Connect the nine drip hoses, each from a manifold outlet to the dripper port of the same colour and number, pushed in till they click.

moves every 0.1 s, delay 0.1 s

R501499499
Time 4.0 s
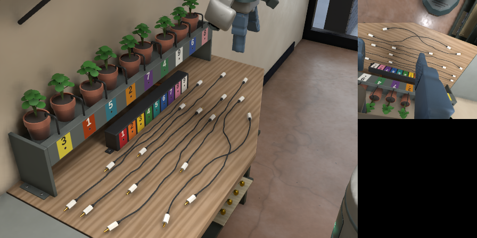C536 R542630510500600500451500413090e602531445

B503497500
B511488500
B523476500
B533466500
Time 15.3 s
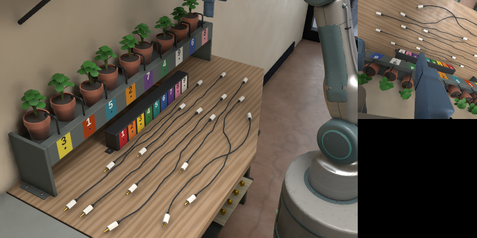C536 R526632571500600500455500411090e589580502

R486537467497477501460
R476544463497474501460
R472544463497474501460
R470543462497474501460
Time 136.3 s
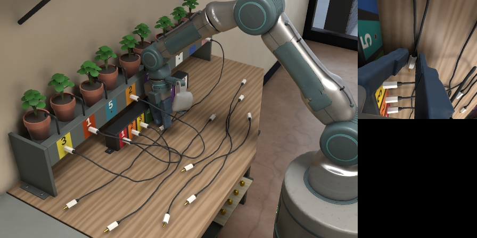C536 R491718542511599491574486434020e553601509

R502506499
R502504499
hold
hold
R502504499499500500480
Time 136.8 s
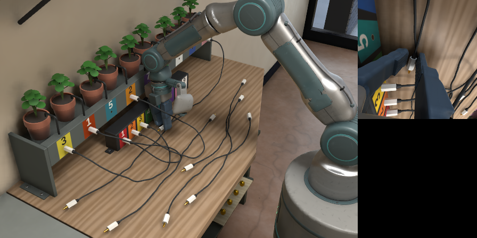C536 R491720542510599491574487434020e553602509

hold
hold
hold
hold
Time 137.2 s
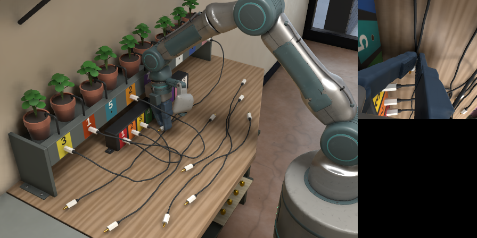C536 R491720542510599490574486434004e553602510

hold
hold
hold
R502504499501500499514
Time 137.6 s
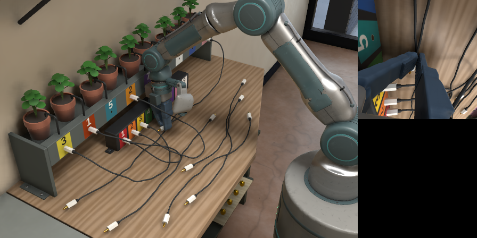C536 R491720542510599490574486434002e553602510

hold
hold
hold
R502500499
R501492500
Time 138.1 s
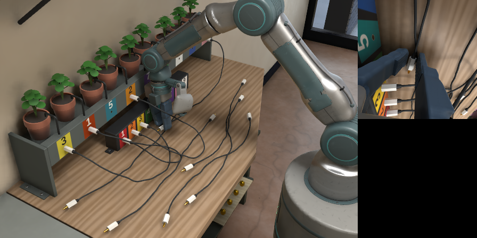C536 R491720542510599491574486434020e553602509

R500484500
R499478501
R500481500
hold
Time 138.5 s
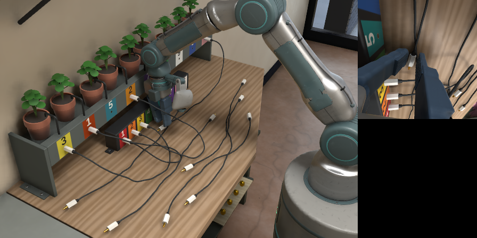C536 R491715543511599491574486434020e554600508

R501496500
hold
hold
R500506498502500503500
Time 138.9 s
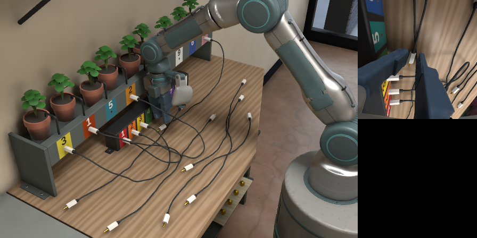C536 R491712543511599491574486434020e555600508

R500512497505500506500
R501515497506499508500
R501512499506497508500
R499507502505490506500
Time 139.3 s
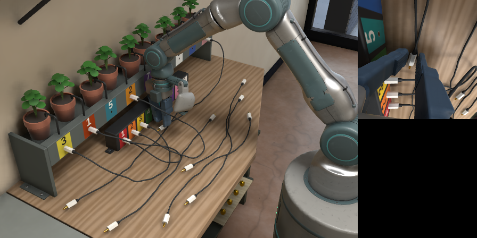C536 R491717542504600496575494434020e556598507

R496503504504484504500
R495500505502481503500
R495500505501482503500
R496502504501488502500
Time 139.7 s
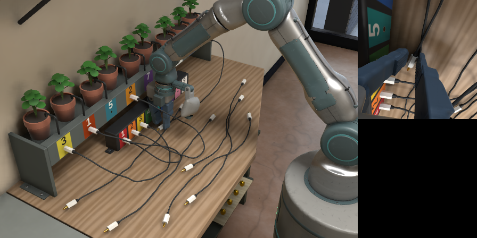C536 R490719543498600502586503449020e557597506

R499504502
R500505500500499500500
R501506500499500499500
R505505498497502494500
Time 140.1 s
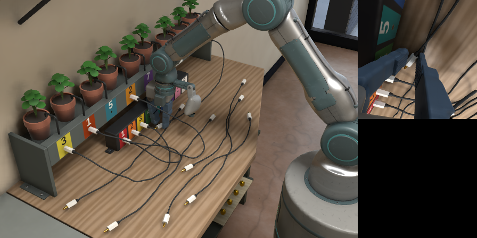C536 R489719544496600502591504459020e557597506

R510503496495504490500
R513503495494506488500
R515504494494507488500
R510502496496505491500
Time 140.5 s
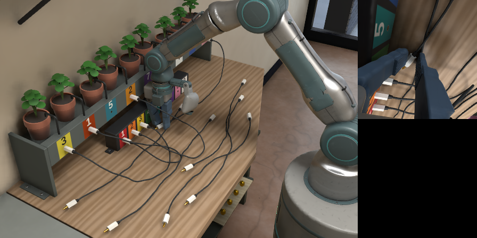C536 R491720543506600496589493455020e554600508

hold
hold
hold
R503500499499500499497
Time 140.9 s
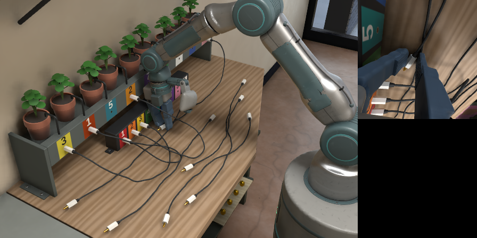C536 R493720543513599493586485452020e552602509

R503497498498500498500
R506497497498500497500
R510497495498501496500
R514498493497501495500
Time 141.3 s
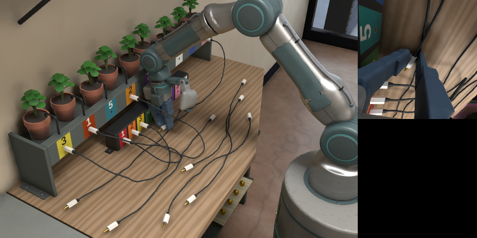C536 R493719542516598491586482452017e552603509

R515498492497500495500
R513499494
R511499495499500498500
R507499497499500498500
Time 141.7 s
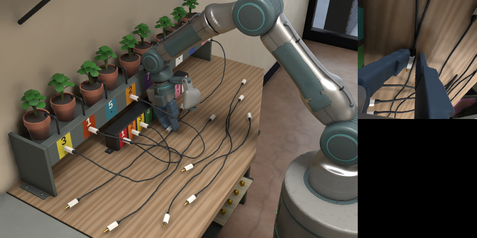C536 R499719540521597488585476453017e553602509

hold
hold
hold
R497499503
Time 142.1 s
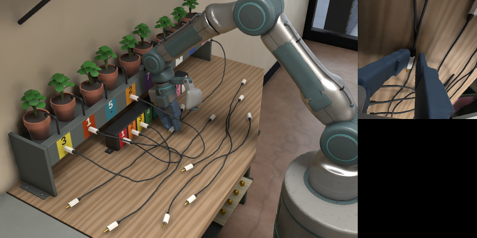C536 R500719539523597487584474453017e553602509

R493499506501500501500
R490500508
R489499507501500502500
R492499505
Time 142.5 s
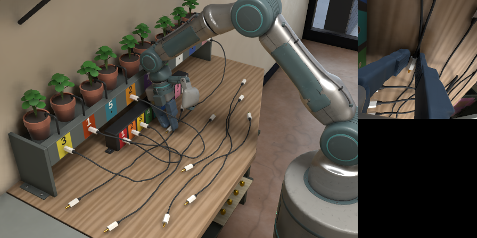C536 R497719542522597488585475453017e552603510

R495499503
R498501501
R500503500
R501503499
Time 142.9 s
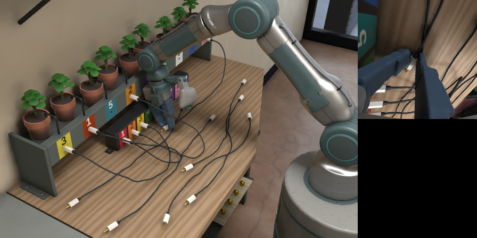C536 R495720543521597488585476453017e550605511

R502503499
hold
hold
R502503499500500495500
R502503500501499492492
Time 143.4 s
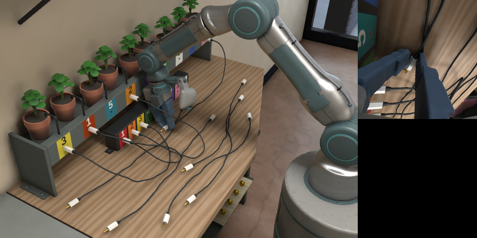C536 R495720543521597489585476453017e550605511

R502503500501499493483
R502503499501499497500
hold
hold
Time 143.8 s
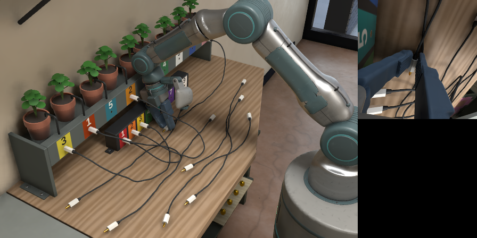C536 R495720543529595490583470453012e547608511

hold
R505492499500504500500
R511480498500509500500
R524465498500516501500
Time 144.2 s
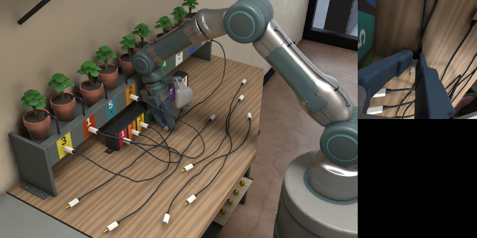C536 R496719543528595489581470450011e547608511

R536456498500522500500
R544454501500527500500
R546457504500530500500
R543465510500531500500
